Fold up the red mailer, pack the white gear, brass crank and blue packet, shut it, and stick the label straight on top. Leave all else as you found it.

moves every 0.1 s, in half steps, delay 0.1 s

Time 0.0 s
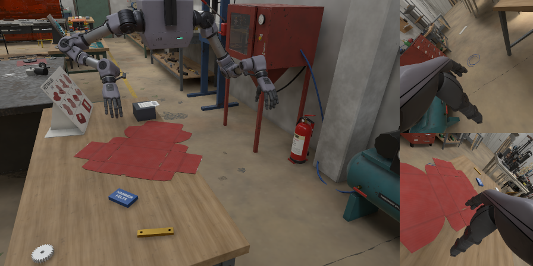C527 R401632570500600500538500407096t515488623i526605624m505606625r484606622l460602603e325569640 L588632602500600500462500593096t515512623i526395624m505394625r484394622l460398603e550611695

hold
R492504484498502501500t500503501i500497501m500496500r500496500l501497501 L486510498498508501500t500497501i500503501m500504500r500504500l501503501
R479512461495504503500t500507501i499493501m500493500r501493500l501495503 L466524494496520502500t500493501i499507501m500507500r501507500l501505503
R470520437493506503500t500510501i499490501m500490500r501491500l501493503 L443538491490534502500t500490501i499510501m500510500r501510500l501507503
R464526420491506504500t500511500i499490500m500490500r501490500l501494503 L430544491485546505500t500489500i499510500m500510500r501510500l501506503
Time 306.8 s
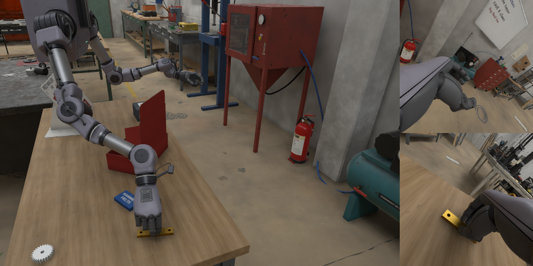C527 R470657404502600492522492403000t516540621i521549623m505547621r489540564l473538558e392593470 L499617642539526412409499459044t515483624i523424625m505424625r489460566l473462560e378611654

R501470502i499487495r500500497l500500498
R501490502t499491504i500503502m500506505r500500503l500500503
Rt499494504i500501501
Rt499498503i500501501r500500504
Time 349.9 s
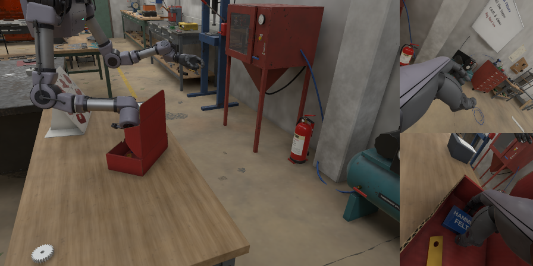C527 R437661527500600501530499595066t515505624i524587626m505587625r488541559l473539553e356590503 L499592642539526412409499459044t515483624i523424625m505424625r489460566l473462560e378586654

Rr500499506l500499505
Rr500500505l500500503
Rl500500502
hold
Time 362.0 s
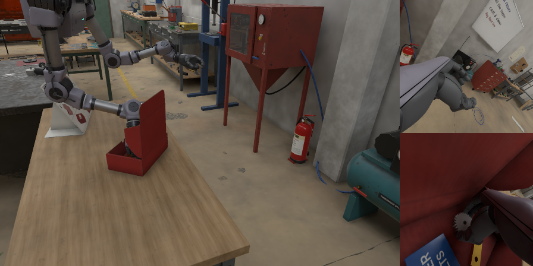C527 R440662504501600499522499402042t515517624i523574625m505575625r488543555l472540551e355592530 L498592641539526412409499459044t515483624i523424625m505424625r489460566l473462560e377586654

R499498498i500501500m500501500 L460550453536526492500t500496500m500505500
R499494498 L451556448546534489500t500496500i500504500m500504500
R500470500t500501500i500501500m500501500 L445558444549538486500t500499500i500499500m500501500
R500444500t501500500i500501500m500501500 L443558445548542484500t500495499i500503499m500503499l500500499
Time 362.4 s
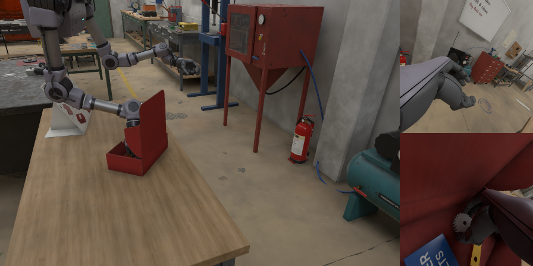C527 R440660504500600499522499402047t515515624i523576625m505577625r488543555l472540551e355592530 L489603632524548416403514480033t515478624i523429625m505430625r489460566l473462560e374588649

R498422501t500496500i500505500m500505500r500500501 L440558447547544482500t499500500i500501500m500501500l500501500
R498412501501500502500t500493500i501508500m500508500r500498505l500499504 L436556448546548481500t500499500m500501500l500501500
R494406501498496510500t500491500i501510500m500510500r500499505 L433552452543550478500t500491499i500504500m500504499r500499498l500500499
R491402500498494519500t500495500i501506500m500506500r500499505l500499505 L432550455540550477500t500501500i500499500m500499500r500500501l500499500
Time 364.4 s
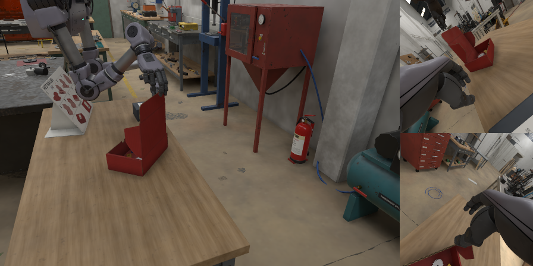C527 R469582504507600499563495422065t515507624i524587625m505587625r489540566l473538559e391589529 L443635606508594467479534592031t515476624i523430625m505431625r489460566l473462560e360592627

R570492582526434494500
R564490589525434493500
R554486592524436491500
R546480598524434489500
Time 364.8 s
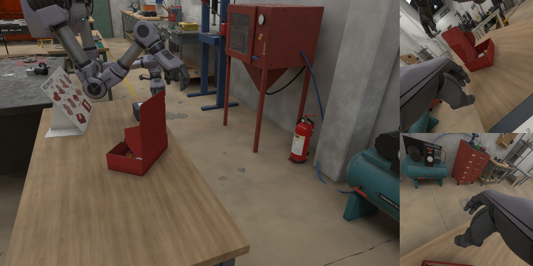C527 R483579521507598519591502459065t515507624i524587625m505587625r489540566l473538559e398586528 L443635606508594467479534592031t515476624i523430625m505431625r489460566l473462560e360592627

R538470599524434486500
R530466596525436484500
R522462594526438481500
R514458591526438481500
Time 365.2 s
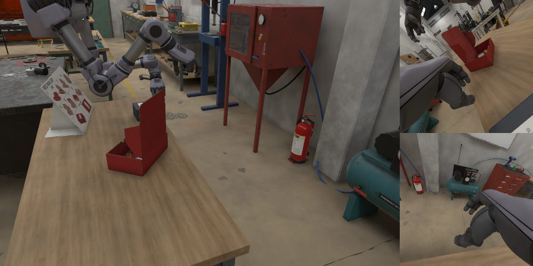C527 R490573542503593537600495504065t515507624i524587625m505587625r489540566l473538559e405583526 L443635606508594467479534592031t515476624i523430625m505431625r489460566l473462560e360592627

R506460579523450483500
R502466565518462487500
R499480540512478492500
hold
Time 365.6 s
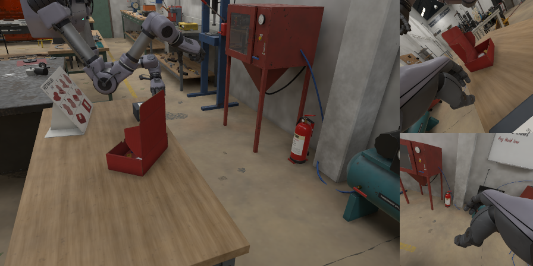C527 R492565557499587549592481534065t515507624i524587625m505587625r489540566l473538559e409581526 L443635606508594467479534592031t515476624i523430625m505431625r489460566l473462560e360592627

hold
hold
hold
hold
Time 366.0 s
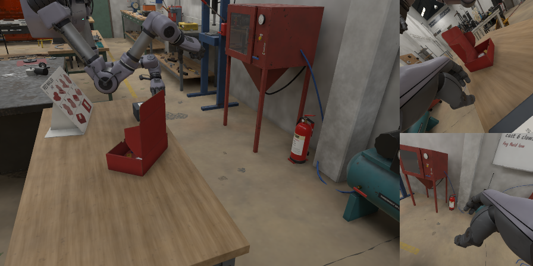C527 R492564558499586551591480535065t515507624i524587625m505587625r489540566l473538559e409581525 L443635606508594467479534592031t515476624i523430625m505431625r489460566l473462560e360592627

L501498502
L504498503
hold
hold
hold
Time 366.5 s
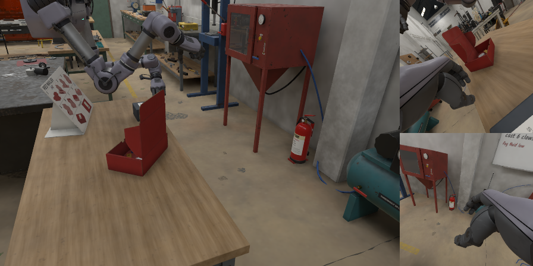C527 R492564558499586551591480535065t515507624i524587625m505587625r489540566l473538559e409581525 L443635606508594467479534592031t515476624i523430625m505431625r489460566l473462560e360592628

B500500498
B498500489
B496501475
B494502459
B492503446
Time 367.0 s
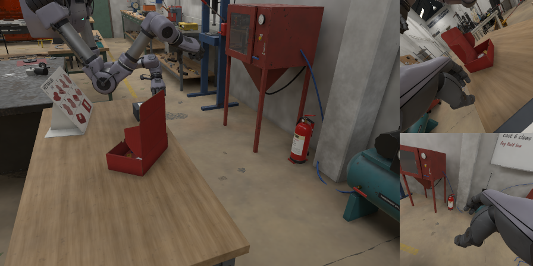C527 R490564552501586551593480531065t515507624i524587625m505587625r489540566l473538559e404581522 L444635602506594467483534593031t515476624i523430625m505431625r489460566l473462560e362592627

B490504435
B489504428
B488504424
B488504425
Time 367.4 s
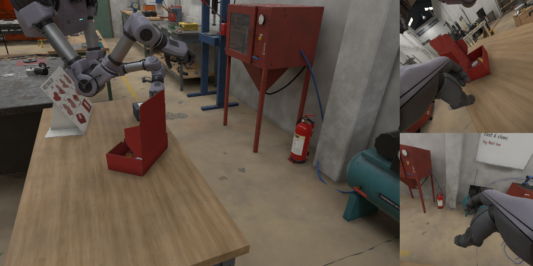C527 R478564526511586550597480513065t515507624i524587625m505587625r489540566l473538559e387581513 L442635584499594466501534594031t515476624i523430625m505431625r489460566l473462560e367592624

B489504426
B490503432
B491503440
B492502452
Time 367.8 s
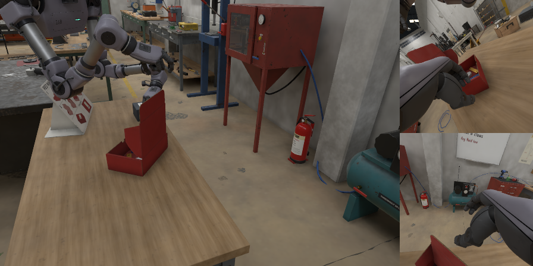C527 R460564502521586546598480492065t515507624i524587625m505587625r489540566l473538559e369581507 L437635566493594467520534592031t515476624i523430625m505431625r489460566l473462560e371592620

B494502464
B497501480
hold
hold
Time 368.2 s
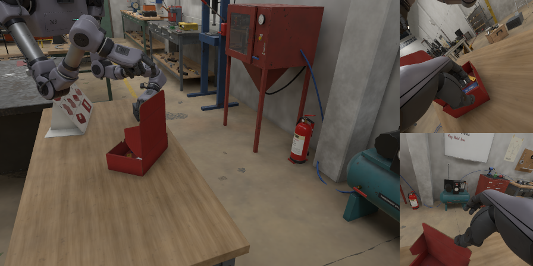C527 R450564492525586544597480484065t515507624i524587625m505587625r489540566l473538559e362581506 L433635558490594468529534590031t515476624i523430625m505431625r489460566l473462560e373592619

hold
hold
hold
R500508500t500503500i500497500m500497500 L496502500
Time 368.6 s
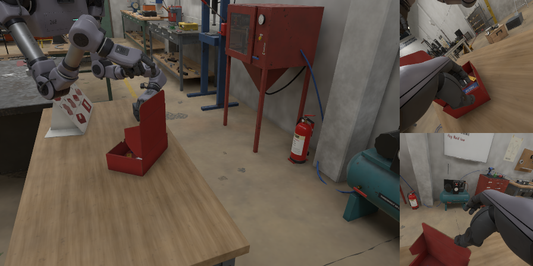C527 R451564493525586544597480484065t515507624i524587625m505587625r489540566l473538559e363581506 L433635558490594468528534590031t515476624i523430625m505431625r489460566l473462560e373592619

R500514500t500507500i499494500m500493500 L494504501
R498522501t500509500i499491500m500490500
R500524500t500511500i499490500m500489500
R500528500t500501500i500499500m500499500
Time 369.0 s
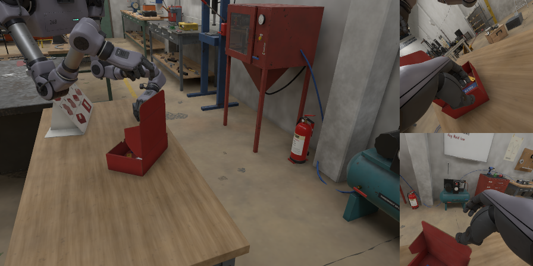C527 R451568493525586544597480484046t515516624i523577625m505577625r489540566l473538559e361582507 L433635559490594468528534590031t515476624i523430625m505431625r489460566l473462560e372592619

R500528500t500508499i500496499m500496499r500500499l500500499
R498528501t500499500i500498500m500498500r500499500l500500501
R500526500t500503500i500495500m500495500r500499500l500500501
R500528500t500503500i500499500m500498500r500501500
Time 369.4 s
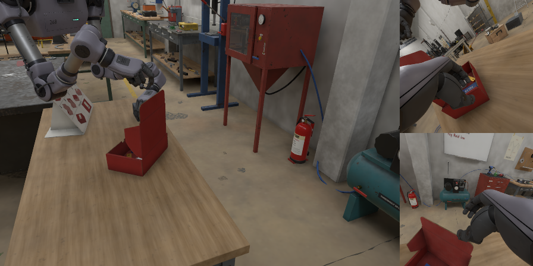C527 R451574493525586544597480484040t515519624i523574625m505573625r489539566l473538560e358584509 L433635558490594468528534590031t515476624i523430625m505431625r489460566l473462560e372592619

R500528500t501517497i499493499m500493498r500501498l500500498
R500528500t500501500i500498500m500499500r500501500l500499500
R500526500t500504500i500497500m500497500l500500499
R500522500t499494501i500502500m500502501r500500501l500500501
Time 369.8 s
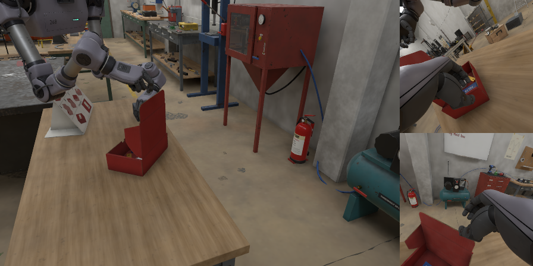C527 R451580493525586544597480484029t515526624i523570625m505570625r489541566l473537559e355585510 L433635558490594468528534590031t515476624i523430625m505431625r489460566l473462560e372592619

R500518500i500501500
R500510500
Rm500501500
hold
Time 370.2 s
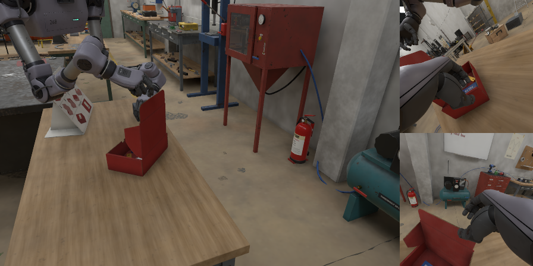C527 R451582493525586544597480484033t515523624i523571625m505571625r489540566l473538560e354585510 L433635558490594468528534590031t515476624i523430625m505431625r489460566l473462560e372592619

hold
R499510498499500498500 L497506495
R501520497498498496500 L498516490
R499532498497498493500 L498526486
R499540498498500490500 L500532487
R498546501497500488500 L500534487
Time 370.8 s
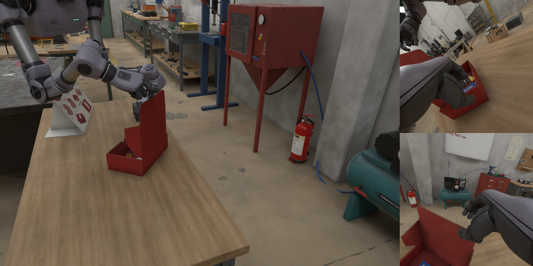C527 R451587492528586543596476485033t515523624i523571625m505571625r489540566l473538560e350587511 L432639556490594468528534590031t515476624i523430625m505431625r489460566l473462560e372592617

R498544501498500490500 L500536487
R498526501 L500528491
L502520495
R500502500499500498500 L502514499
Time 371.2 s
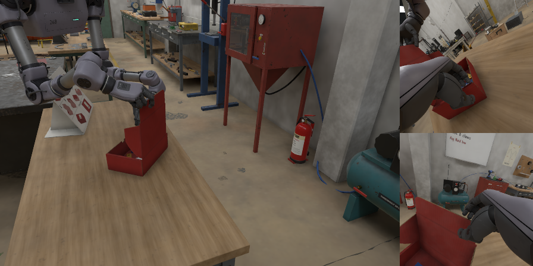C527 R451594492532585542595471485033t515523624i523571625m505571625r489540566l473538560e346588512 L432646554489594467528534590031t515476624i523430625m505430625r489460566l473462560e374591616

L500516500
L499514503i500501500m500501501
hold
Lm500502502
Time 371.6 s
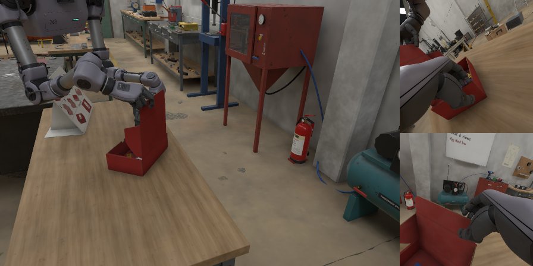C527 R451594492533585541594470486033t515523624i523571625m505571625r489540566l473538560e346589513 L433646554490594466529535589032t515476624i523430625m505429624r489460566l473462560e374591616

hold
Rt500501500m500499500
Rt500504500i500496500m500495500 Lm500503503
hold
R500498500499500498500t500504500i500496500m500495500 L499514503504498500500i500501501
Rt500503500i500496500m500495500 Li500501501
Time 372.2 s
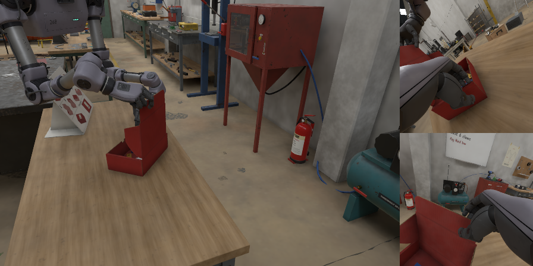C527 R451594492533585541594470486025t515526624i522568625m505567625r489540566l473538560e346589513 L433646554490593466529536589031t515476625i523430625m505430625r489460566l473462560e374591616

R498500501499500498500t500503500i500496500m500495500
Rt500503500i500496500m500495500 Li500501500
R500500500501500497500t500504500i500496500m500495500
Ri500496500m500495500 Li500501499
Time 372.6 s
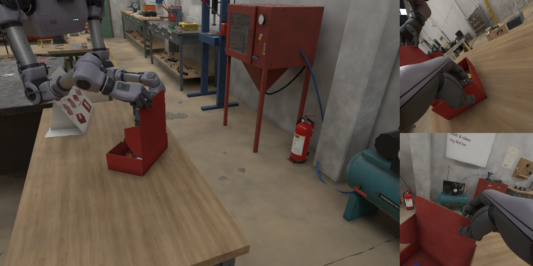C527 R451594492534585541594469486016t515530624i522563625m505561625r489540566l473538560e345589513 L432646554490593466528536589030t515476625i522431626m505430625r489460566l473462560e374591616

R500500500499500498500t500504500i500496500m500495500 Lm500502501
Rt500504500i500496500m500495500
R500500500499500498500t500504500i500496500m500495500
R498500501t500504500i500496500m500495500
